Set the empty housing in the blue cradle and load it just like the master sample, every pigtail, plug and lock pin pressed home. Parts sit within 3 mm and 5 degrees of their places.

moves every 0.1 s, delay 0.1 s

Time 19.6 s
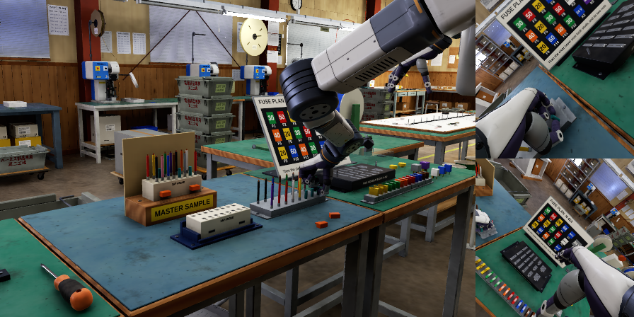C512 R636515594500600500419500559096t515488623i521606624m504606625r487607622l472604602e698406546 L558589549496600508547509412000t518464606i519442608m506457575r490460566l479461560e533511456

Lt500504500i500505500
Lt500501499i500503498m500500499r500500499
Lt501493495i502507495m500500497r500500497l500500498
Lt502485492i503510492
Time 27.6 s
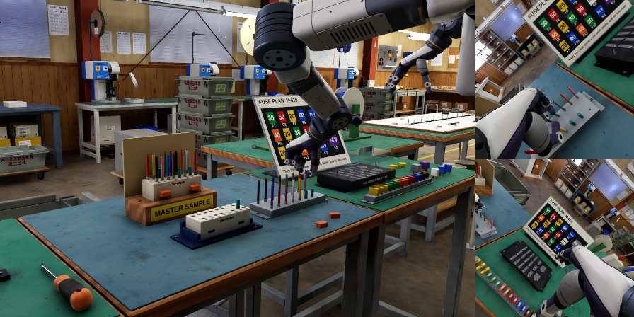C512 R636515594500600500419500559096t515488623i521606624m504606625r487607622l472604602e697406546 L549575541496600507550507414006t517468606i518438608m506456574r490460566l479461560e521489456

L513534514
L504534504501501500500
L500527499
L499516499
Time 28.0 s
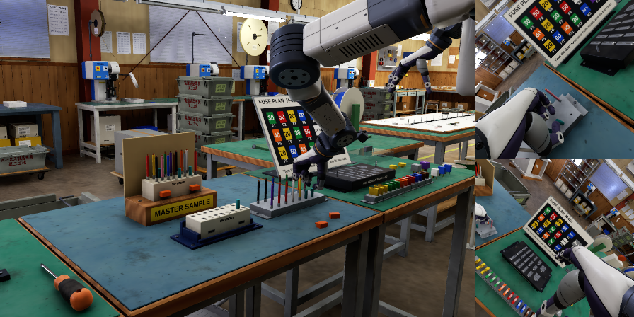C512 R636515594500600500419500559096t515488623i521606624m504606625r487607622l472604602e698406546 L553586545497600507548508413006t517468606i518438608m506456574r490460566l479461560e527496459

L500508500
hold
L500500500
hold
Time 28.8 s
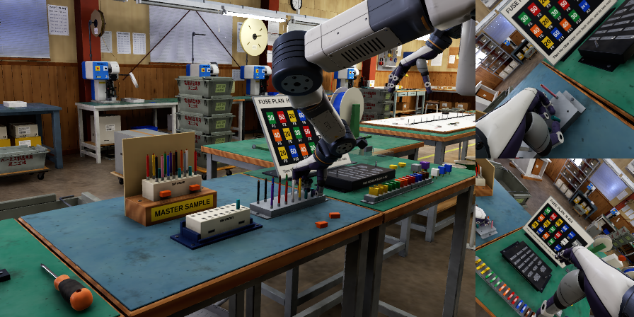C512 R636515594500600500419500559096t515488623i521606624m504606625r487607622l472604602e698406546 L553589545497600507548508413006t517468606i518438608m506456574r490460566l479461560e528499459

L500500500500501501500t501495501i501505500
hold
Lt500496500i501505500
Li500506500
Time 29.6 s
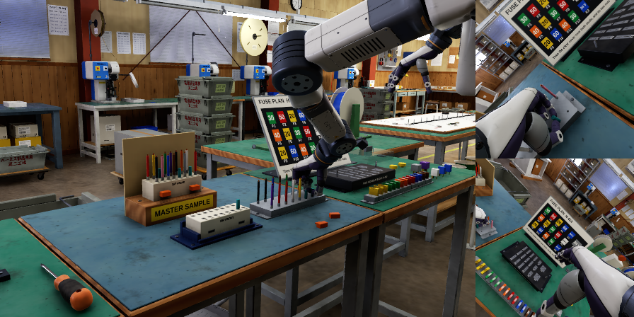C512 R636515594500600500419500559096t515488623i521606624m504606625r487607622l472604602e698406546 L553589545496600507547509412000t517465605i519446607m506456574r490460566l479461559e528499459

L500499499t502486493i502511493m500500497
L500491500t502485493i502513493m500500497r500500497l501499497
L500481500t502485492m500500497r500500497
L500467501i501514492m500500497l500500498
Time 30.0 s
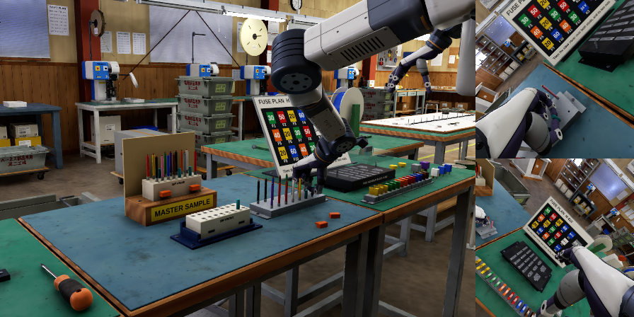C512 R636515594500600500419500559096t515488623i521606624m504606625r487607622l472604602e698406546 L553585544496600507547509412000t517464606i520446608m506456569r490460562l479460556e527497459

L498458499t503485491i502514491m500500497r500500497l500500498
L491454492
L482458482m500500497r500499497l500499498
L471473471
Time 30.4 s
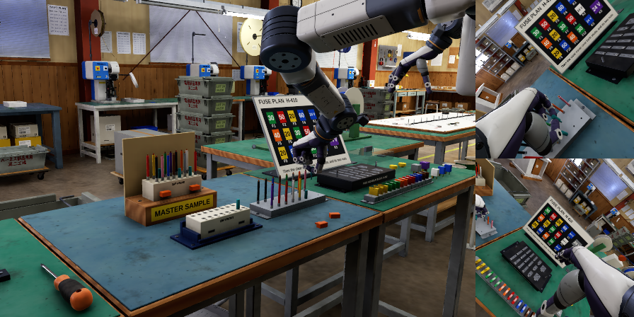C512 R636515594500600500419500559096t515488623i521606624m504606625r487607622l472604602e698406546 L550569542496600508547509412000t518464606i519446608m507456566r491460559l479460553e520485455

L462489463m500500497l500499498e475480461
L458500458m500499498r499499498
L456501458
L457502458
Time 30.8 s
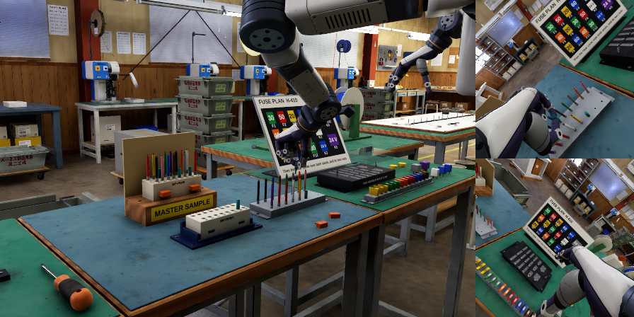C512 R635515594500600500419500559096t515488623i521606624m504606625r487607622l472604602e698406546 L534566526496600508547509412000t518464606i519446608m507455563r490459557l479459552e511479438

L457502459r500498499l500499499
L458502458e490499447
L457501458e493504441
L457502458e497506441
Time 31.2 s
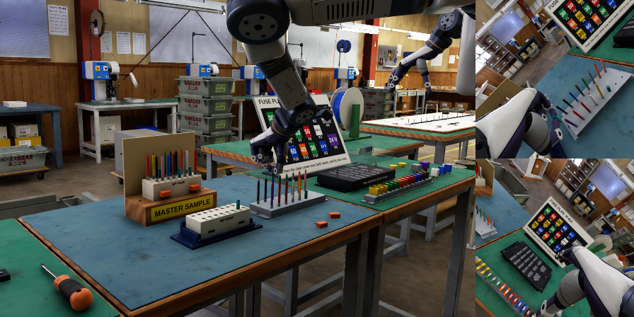C512 R636515594500600500419500559096t515488623i521606624m504606625r487607622l472604602e698406546 L517566510496600507547509412000t518464606i519446608m507455563r490457556l478458551e506478417

L457502458e501505445
L456501459e504502449
L457501458e506499454
L457502458e507496459
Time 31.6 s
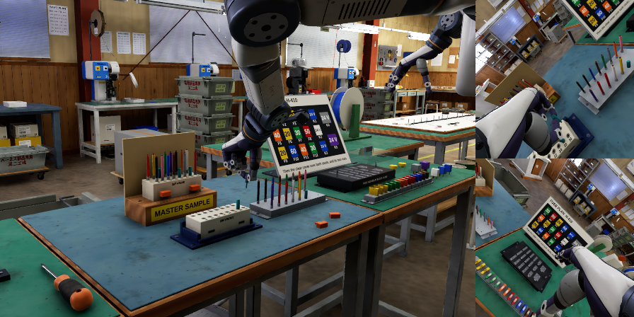C512 R636515594500600500419500559096t515488623i521606624m504606625r487607622l472604602e698406546 L500567493496600507547508412000t518464606i519446608m507455563r490457556l478458551e507479397

L458503460e507496466
L464508466e506498475
L473514474
L485517485
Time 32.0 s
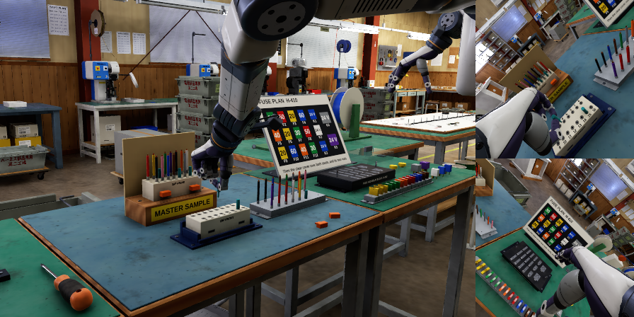C512 R636515594500600500419500559096t515488623i521606624m504606625r487607622l472604602e698406546 L487569481496600508547509412000t518464606i519446608m507455563r490457556l478458551e509478388

L494517494
L500511500
L501505501
hold
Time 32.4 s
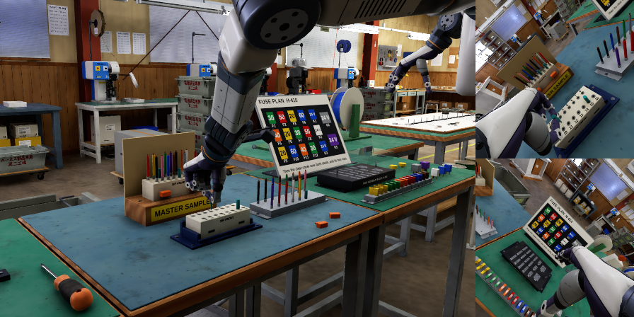C512 R636515594500600500419500559096t515488623i521606624m504606625r487607622l472604602e698406546 L485575478496600507547508412000t518464606i519446608m507455563r490457556l478458551e510480387

hold
L494501505501499499500
L489503509502499497500
L488505511
L492507508501500498500
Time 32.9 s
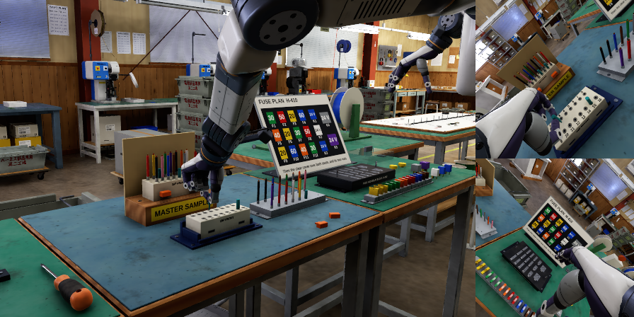C512 R636515594500600500419500559096t515488623i521606624m504606625r487607622l472604602e698406546 L483575480497600509548509413000t518464606i519446608m507455563r490457556l478458551e509480389

L496509504
L499509500
L500506500
L500503500
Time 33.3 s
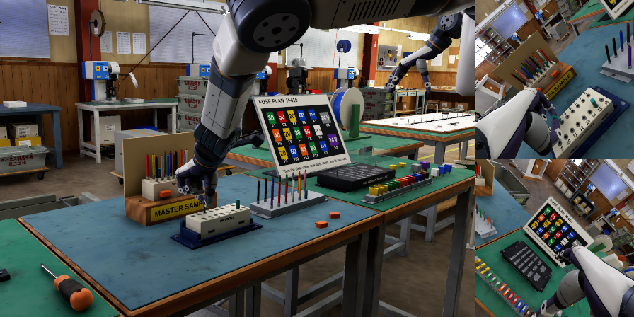C512 R636515594500600500419500559096t515488623i521606624m504606625r487607622l472604602e698406546 L481578482499600510548509413000t518464606i519446608m507455563r490457556l478458551e509482393

L500502500
hold
hold
L500505500t503481488i504517487
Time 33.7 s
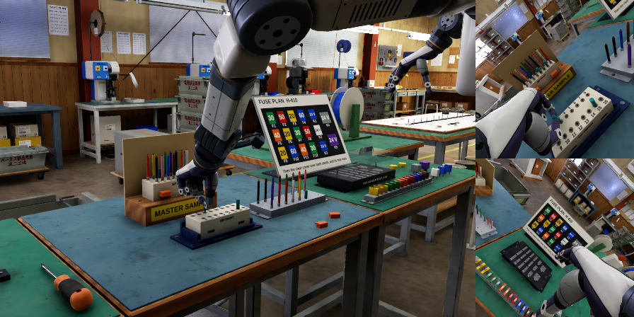C512 R636515594500600500419500559096t515488623i521606624m504606625r487607622l472604602e698406546 L481579482499600510548509413000t518464606i519446608m507455563r490457556l478458551e509482393

L500508500t503480487i504518486
L500511499
L500511499
L501512499
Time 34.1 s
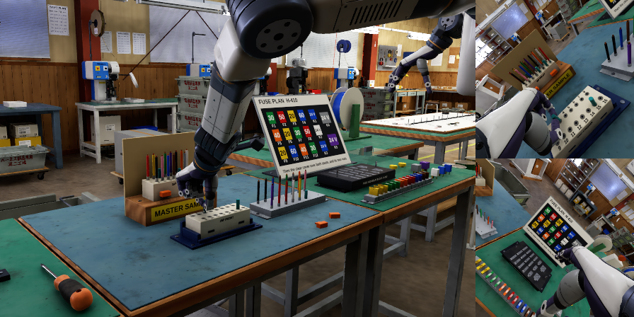C512 R636515594500600500419500559096t515488623i521606624m504606625r487607622l472604602e698406546 L481580482499599510548509413000t518464606i519446608m507455563r490457556l478458551e509484394

L501513499
L500511500
Le502509500
L501505499
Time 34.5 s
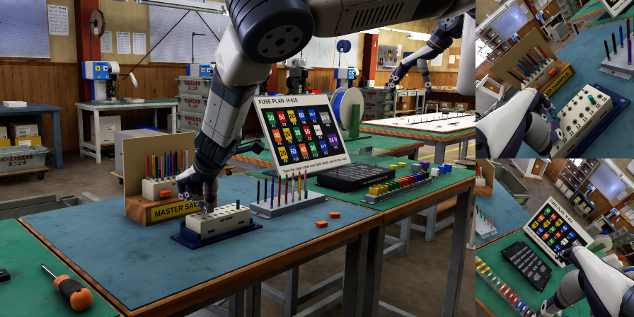C512 R636515594500600500419500559096t515488623i521606624m504606625r487607622l472604602e698406546 L481581482499599510548510413000t518464605i519446607m507455563r490457556l478458551e509485394

L500501500t502485492i503514491
L500500500t501495497i501506497
Lt500501500i500499500
Lt500504501i500497500
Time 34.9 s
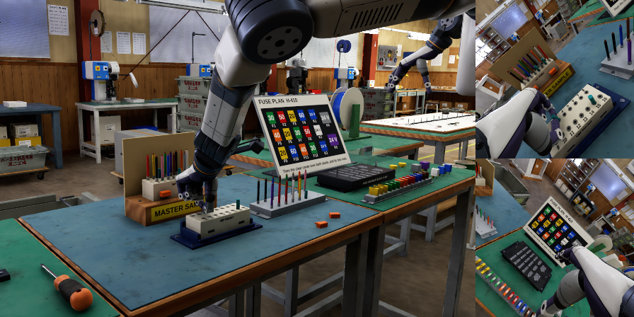C512 R635515594500600500419500559096t515488623i521606624m504606625r487607622l472604602e698406546 L481581482499600509548509413000t518464606i519446607m507455563r490457556l478458551e509485393

Lt500505501i500495500
hold
Lt500500499
Lt500499499i499497500m500501505r500502504l500502504
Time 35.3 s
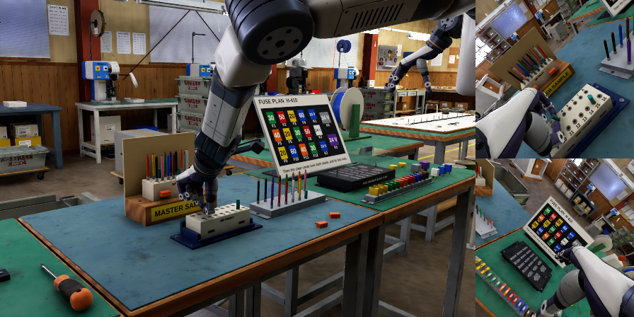C512 R636515594500600500419500559096t515488623i521606624m504606625r487607622l472604602e698406546 L481581482499600509548509413006t518469606i519441607m507455563r490457556l478458551e509485393

Lt499499500i499497500m500502507r500501504l500501503
Lm500502507r500502507l501502506
Lm500500506l501501503
Lr500500504l500500502
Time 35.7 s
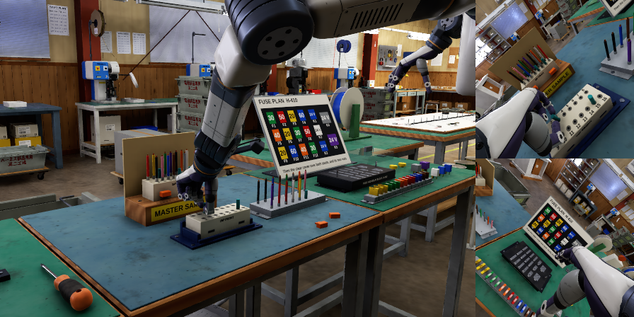C512 R636515594500600500419500559096t515488623i521606624m504606625r487607622l472604602e698406546 L481581482499600509548509413005t518468606i518438607m507457569r490459560l478460554e509485393

Lm500500502r500500502l500500502
Lm500499502r500500502
L501494500
L501483501r500500502l500500502
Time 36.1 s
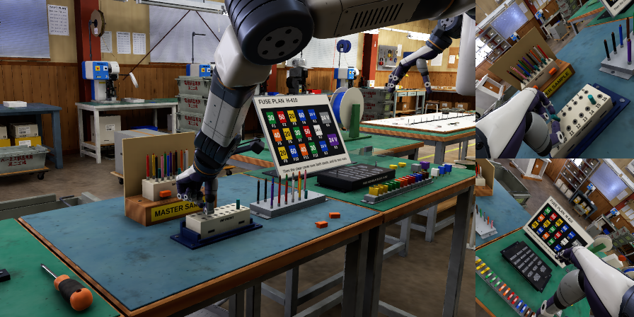C512 R636515594500600500419500559096t515488623i521606624m504606625r487607622l472604602e698406546 L481581482499600509548509413006t517468606i518438607m507457574r490459565l478461558e509485393

L508477508
L522481519
L535488529l501500500
L541494535
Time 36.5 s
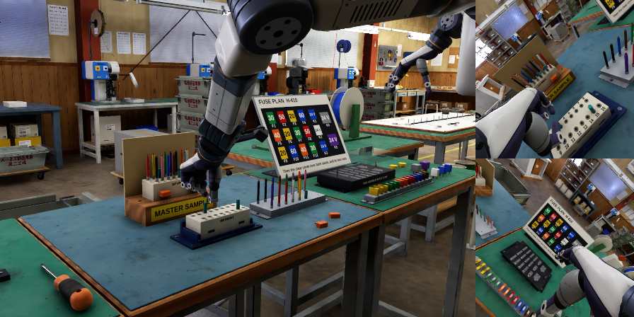C512 R636515594500600500419500559096t515488623i521606624m504606625r487607622l472604602e698406546 L484574485499600510548509413006t517468606i518438607m507456574r490459566l478461560e509482392

L542496538499500501500
L543497538
L544497538
L544497537500500501500e501514533
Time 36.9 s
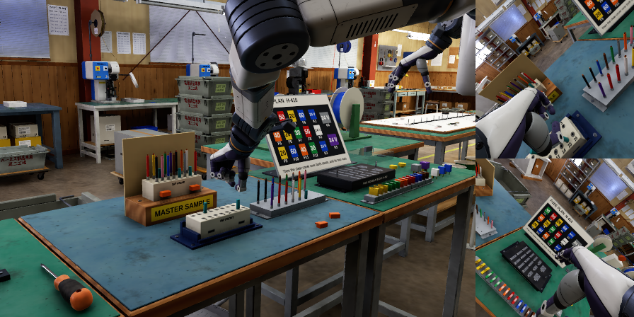C512 R636515594500600500419500559096t515488623i521606624m504606625r487607622l472604602e697406546 L503572501498600509548508413006t517468606i518438607m507456574r490459566l479461559e509490402

L544497537
L544497537500501501500
L544497537
L543496537
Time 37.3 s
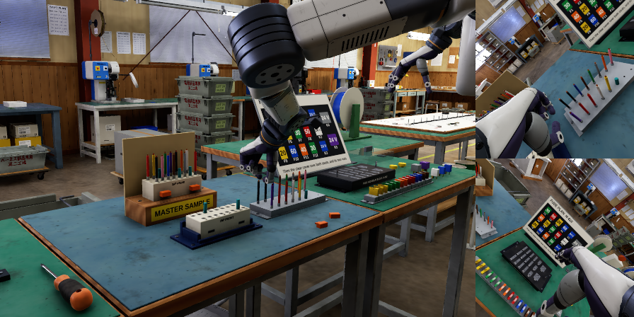C512 R636515594500600500419500559096t515488623i521606624m504606625r487607622l472604602e697406546 L520571516497600509547509412006t517468606i518438607m507456574r490459566l479461559e511496417

L543497537499500501500
L543497537
L538503532
L528515524
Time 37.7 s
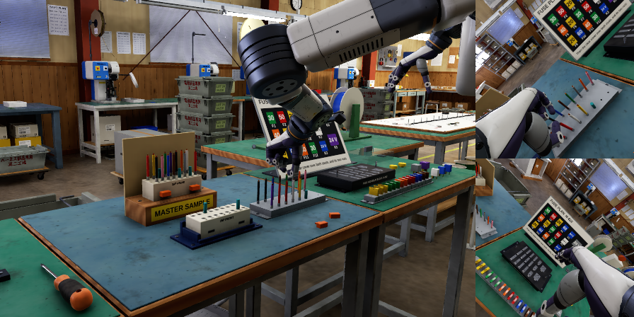C512 R636515594500600500419500559096t515488623i521606624m504606625r487607622l472604602e697406546 L534570528496600508547508412006t517468606i518438607m507456574r490459566l479461559e514499430

L516522514
L507522505
L501514501
hold
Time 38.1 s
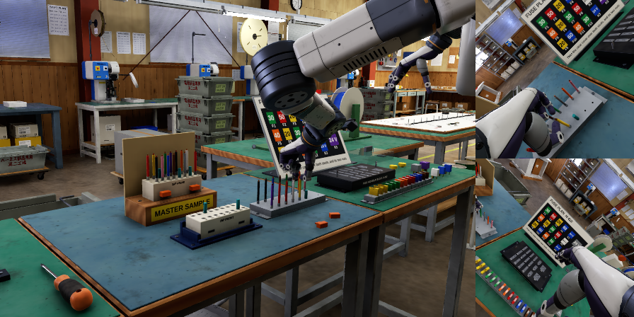C512 R636515594500600500419500559096t515488623i521606624m504606625r487607622l472604602e697406546 L542576535496600507547508412006t517468606i518438607m507456574r490459566l479461559e519505439

hold
L500500500
hold
Lt500495500i500504500
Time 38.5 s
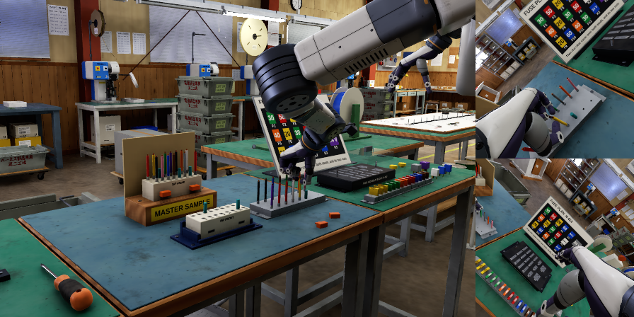C512 R636515594500600500419500559096t515488623i521606624m504606625r487607622l472604602e698406546 L542578535496600508547509412006t517468606i518438607m507456574r490459566l479461559e520506438

hold
Li500505500
Li500505500
Li500505500
